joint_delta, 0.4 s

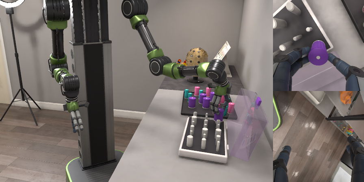R joints 0 -28 125 0 -108 0, 335 -219 32, 49 0 -87, 87 0 49, 126, tips 0 -75 146, 12 74 147, -12 74 147. L joints 18 29 74 -39 -95 -105, 601 460 114, 0 -1 -100, -16 99 -1, 36, tips 0 27 145, 12 -26 147, -12 -25 147. Torso joints 622. Base. Camera 1506 -439 636, -85 40 -33, 43 90 0

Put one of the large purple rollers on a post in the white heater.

R500501500500500500500i500500500m500500500 L501497475504522517485t500487497i500512497m500511497 B500500500
